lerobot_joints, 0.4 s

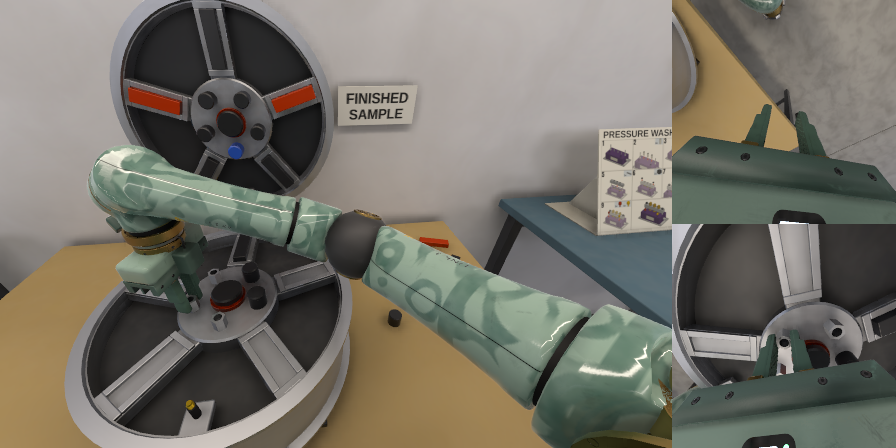R joints 92 1 -64 69 125 -142 -110, 556 13 186, -1 0 -100, 75 -67 -1, 18. L joints 155 85 -120 117 156 -137 101, 385 423 268, -1 0 -100, -28 96 0, 35. Torso joints 235. Base. Head -32 34. Camera 187 -46 527, 71 -44 -56, -52 -85 0
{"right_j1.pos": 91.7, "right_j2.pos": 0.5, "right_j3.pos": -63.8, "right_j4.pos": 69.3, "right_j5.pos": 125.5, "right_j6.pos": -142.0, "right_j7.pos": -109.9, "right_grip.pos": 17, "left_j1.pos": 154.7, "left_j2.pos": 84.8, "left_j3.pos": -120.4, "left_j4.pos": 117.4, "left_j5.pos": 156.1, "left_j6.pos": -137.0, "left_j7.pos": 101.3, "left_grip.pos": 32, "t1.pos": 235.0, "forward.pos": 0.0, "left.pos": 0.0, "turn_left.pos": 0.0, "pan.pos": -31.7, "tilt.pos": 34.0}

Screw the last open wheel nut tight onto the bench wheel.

{"right_j1.pos": 94.7, "right_j2.pos": 2.0, "right_j3.pos": -68.8, "right_j4.pos": 69.8, "right_j5.pos": 125.8, "right_j6.pos": -135.7, "right_j7.pos": -91.1, "right_grip.pos": 0, "left_j1.pos": 154.7, "left_j2.pos": 84.8, "left_j3.pos": -120.4, "left_j4.pos": 117.4, "left_j5.pos": 156.1, "left_j6.pos": -137.0, "left_j7.pos": 101.3, "left_grip.pos": 32, "t1.pos": 235.0, "forward.pos": 0.0, "left.pos": 0.0, "turn_left.pos": 0.0, "pan.pos": -31.6, "tilt.pos": 34.0}
